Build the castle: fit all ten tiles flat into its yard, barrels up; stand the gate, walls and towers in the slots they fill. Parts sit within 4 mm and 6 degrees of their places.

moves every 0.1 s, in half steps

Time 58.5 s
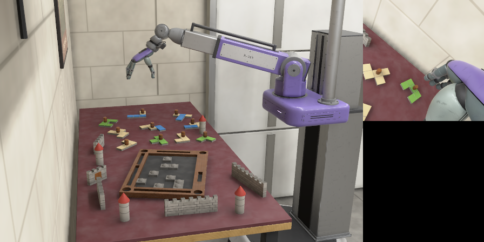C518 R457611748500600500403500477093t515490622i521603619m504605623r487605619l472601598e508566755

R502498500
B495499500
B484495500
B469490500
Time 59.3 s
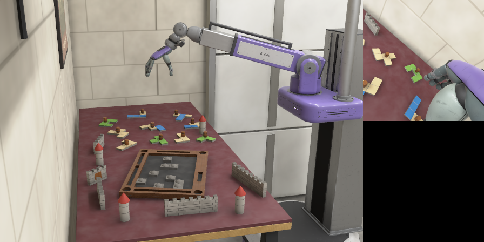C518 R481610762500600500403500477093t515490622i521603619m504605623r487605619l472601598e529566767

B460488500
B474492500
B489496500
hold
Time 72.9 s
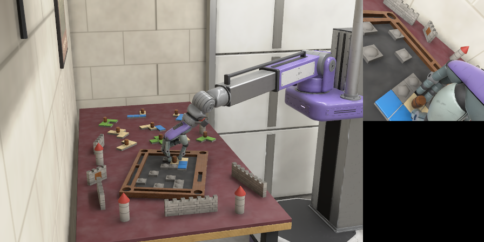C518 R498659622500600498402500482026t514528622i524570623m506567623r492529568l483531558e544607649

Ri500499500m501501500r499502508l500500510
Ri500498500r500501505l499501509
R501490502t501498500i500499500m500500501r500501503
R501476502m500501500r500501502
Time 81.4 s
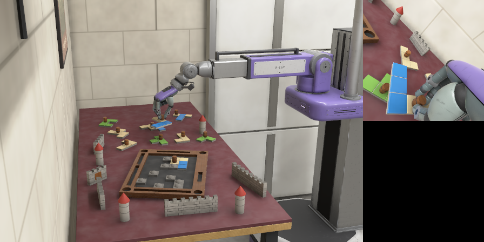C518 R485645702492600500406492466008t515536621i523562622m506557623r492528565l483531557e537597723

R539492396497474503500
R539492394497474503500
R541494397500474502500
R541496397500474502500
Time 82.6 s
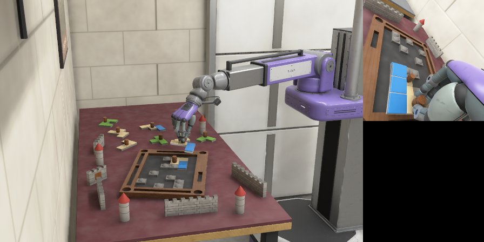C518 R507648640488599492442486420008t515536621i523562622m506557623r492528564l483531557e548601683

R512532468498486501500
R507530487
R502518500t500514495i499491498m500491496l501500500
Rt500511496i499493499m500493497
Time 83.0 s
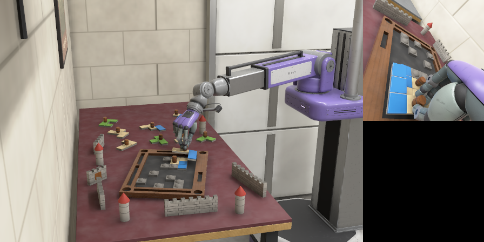C518 R508654637488599491446485417008t515536622i523561623m506557623r492528564l483531556e547606681

hold
R501498502
Rt500513495
hold
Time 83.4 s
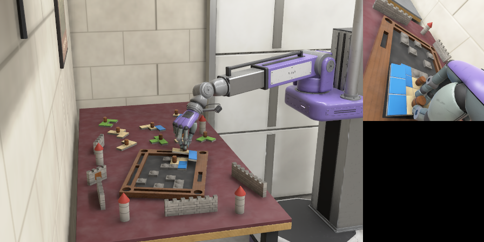C518 R508654637488599491446485417009t515535622i523561623m506557623r492528564l483531556e547606681

hold
hold
R501496504
hold
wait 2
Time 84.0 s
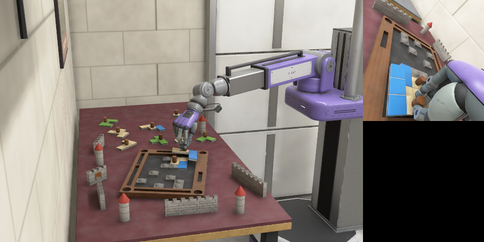C518 R508654637488599491445485417009t515535622i523561623m506557623r492528564l483531556e547606681

R500502502497506497500
R500506502493510494500
R500508502495508497500
R501506502
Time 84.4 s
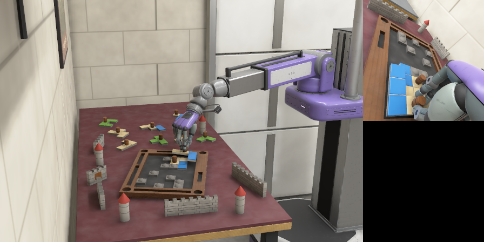C518 R508655637490599488441484421009t515535622i523561623m506557623r492528564l483531556e547608681

R505502503500502500500
R507498506
R505498505500500498500
R503498503503500497500
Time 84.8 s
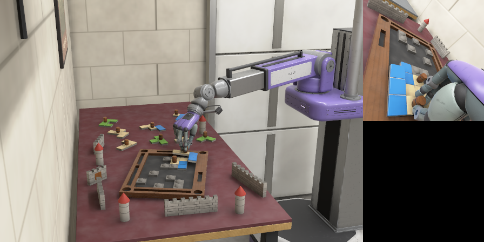C518 R509656638490599488441485421009t515536622i523561623m506557623r492528564l483531556e548608682

R500502500506500493500
R499506498509500490500t501514495i499493498m500492496
R498508500509500488500t502516494i499492498m500491495
R498508500509500490500t502517493i498490498m499489495
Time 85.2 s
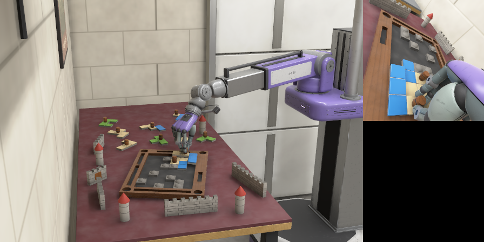C518 R508657637496600494440493421009t515536622i524561623m507558623r492528564l483531556e545607679

R498508500506500491500t502518492
R499510498506500493500m499489495
R500506500t502515494i499492498m500491496
R500502502t502512495i499494498m500493496
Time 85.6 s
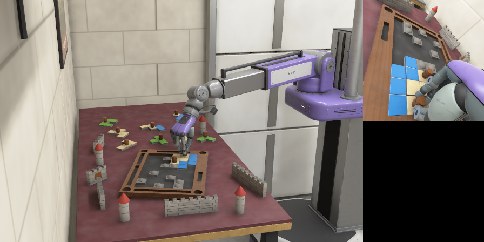C518 R508659637501600498439499420008t515536622i523561622m506557622r492528564l483531556e542608677

Rt502515494i499493498m500492496
Rt502517494i499492498m500491496
Rt502515495i499492498m500492496
Rt501513495i499493498
Rt501515494i498491498m499491496
Rt501508497i499496499m499495498r500500499
Rt500501500i501500500m500500501r500500499
R501496502t500499500i500501500m500501500r499500500
Rt500499500i500502500m501502500r499500500
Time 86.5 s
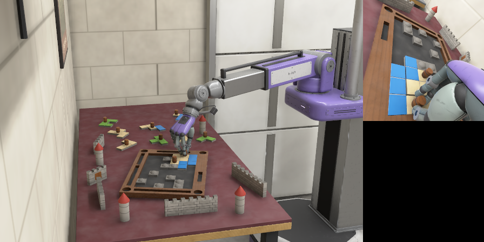C518 R508659637501600498440499420011t515534622i524562623m506558623r492528564l483531556e542608677

Rt500499499r500500499
Rt500498500i500502500m500502500r500500499
Rt500495500i500508501m500507500r500500502l500500502
Rt500494501i500506500m500510500r500501506l500499505
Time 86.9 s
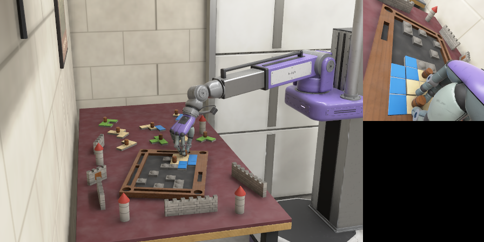C518 R508659637501600497440499420019t515531622i524567623m507563623r492528566l483531557e542608677

Rt500495500i500504500r500501505l500500509
Ri500499499m500503500r500502509l500499508
Rl499501508
Ri500499500r499502505
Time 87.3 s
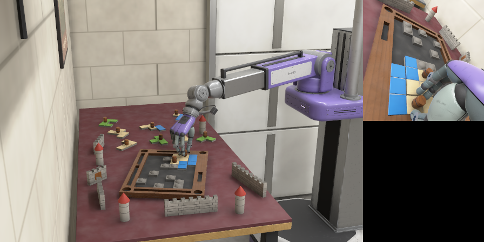C518 R508659637501600497440499420026t515527622i524568623m507569623r492530575l482531566e542608677

R501490502t500498500i500502500m499501500l500502504
R501478502i500502500r500501502
R502462509l500501502
R501448523
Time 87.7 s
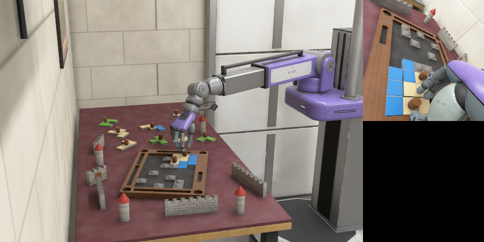C518 R508654638501600498440499420029t515526622i524570623m506570623r492531578l482532569e542604677

R501446549500502500500l500500502
R500454580
R500466603502504500500
R500478613
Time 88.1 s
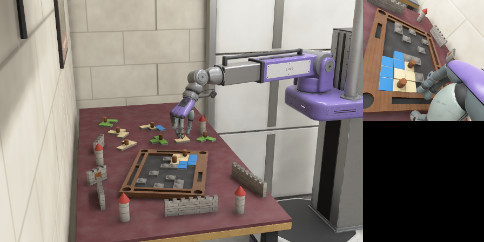C518 R507646654500600498438499422029t515526622i524570623m506570623r492531578l482532570e543597689

R499486615502504500500
R498490615
R498496615502504500500
R498502615
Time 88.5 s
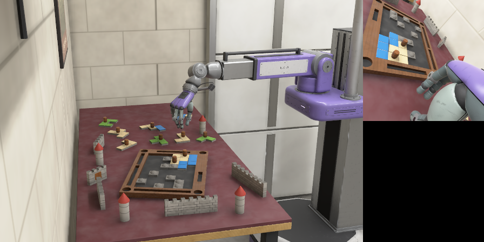C518 R507645677500600498436499423029t515526622i524570623m506570623r492531578l482532570e545595709

R499508609502504499500
R500514597
R500520576502502500500
R500526553502502500500
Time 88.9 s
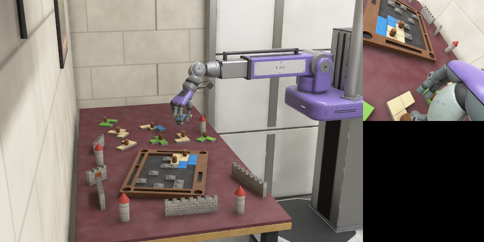C518 R507648695500600499435499424029t515526622i524570623m506570623r492531578l482532570e546598725

R499522531
hold
R501500504
hold
hold
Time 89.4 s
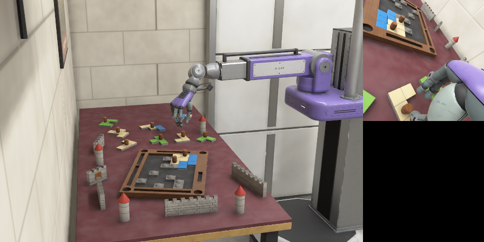C518 R507651697500600499435500424029t515526622i524570623m506570623r492531578l482532570e546600728

R502520500
R502542500
R502550500
R500540502t500501500m500498500
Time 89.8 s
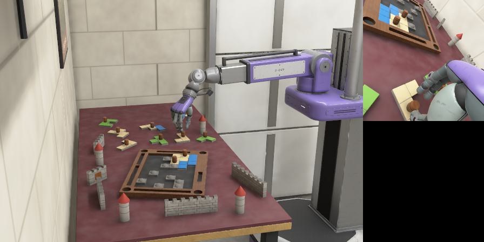C518 R507656697501600500435500424029t515526622i524570623m506570623r492531578l482532570e546606727

R501528502t500504500i500497500m500495500
R501516502
R502508500t500504500i500497500m500495500
Rt500504500i500496500m500495500
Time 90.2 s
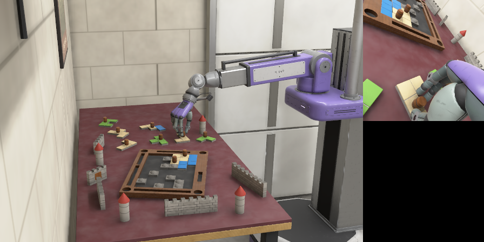C518 R507662697500600500435500424021t515529622i524567623m506565623r492531578l482532570e546609727

Rm500495500
Rt500503500i500496500m500495500
Rt500503500i500496500m500495500
Rt500504501i500496500m500495500
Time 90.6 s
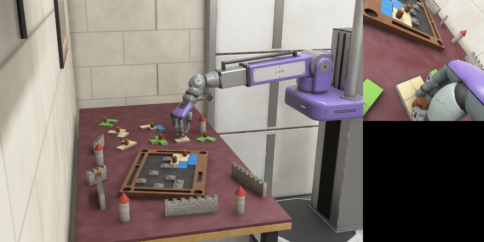C518 R507662697500600500435500424014t515532622i524563623m506560623r492531578l482532570e546609727

Rt500499500i500496499m500500499
R501500502i500496499
Rm500500499
Rt500506498i500503500m500497499
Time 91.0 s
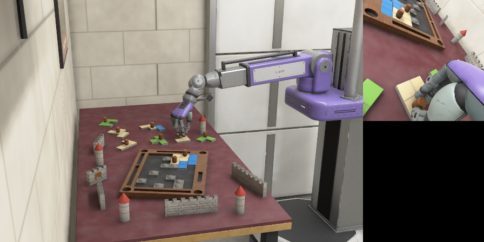C518 R507662697500600500435500424013t515531622i524559622m506560623r492531578l482532570e546610727

Rt501513496i499500500m500494498r500499496l501500497
Rt501512497l502499496
Rm500494498r500499496
Rt501510497i499496499m500493497r500499496l502499496
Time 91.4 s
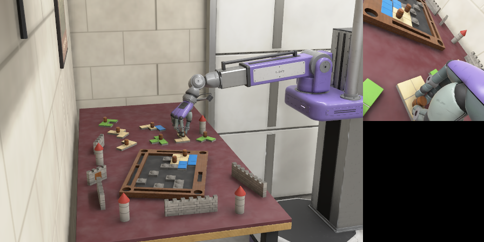C518 R507662697500600500435500424010t515535622i523561622m506559623r492531575l483531567e546610727

Rt501512496i499495499m500491497r500499496l501499496
Rt501513495i499494498m499491496r500499496l501499496
Rt501514495m499491496r500499496l501499496
Rm499491496r500499496l501500497
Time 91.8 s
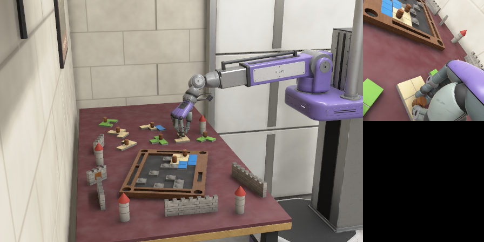C518 R507662697500600500435500424009t516535622i523560622m506558623r492529571l484530562e546610727

R500494502t501515495r500499496
R500484502t501515494m500491496r500499496l500500498
R501470494502502500500i499494499r500499496l500500498
R502456482502504500500t500515494m500490496r500500496
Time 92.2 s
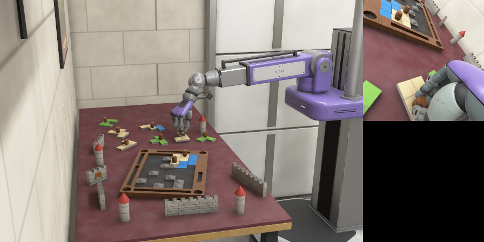C518 R507660697500600500434500425009t516535622i523560622m506558623r492528567l483530559e546607727

R504448458502506500500i499493498m499490495l500501499
R506450430502510500500t500516494m499489495r499500497
R508456407502514500500i499493498r499500497
R508464397502514500500
